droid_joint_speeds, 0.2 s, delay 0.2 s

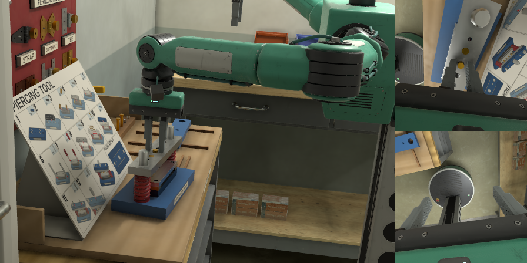R joints 119 51 -86 123 -59 101 -104, 410 -202 341, 0 1 -100, 0 -100 -1, 110. L joints 116 79 -118 105 -86 88 -63, 505 501 141, -1 0 -100, 100 3 -1, 18. Torso joints 614. Base. Camera 253 1670 566, 13 -94 -31, -99 -16 6

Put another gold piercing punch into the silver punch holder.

[0.00, 0.00, 0.00, 0.00, 0.00, 0.00, 0.00, 0.00, 0.00, 0.02, 0.01, 0.00, 0.02, -0.02, -0.02, 1.00, 0.000, 0.000, 0.000, 0.00]
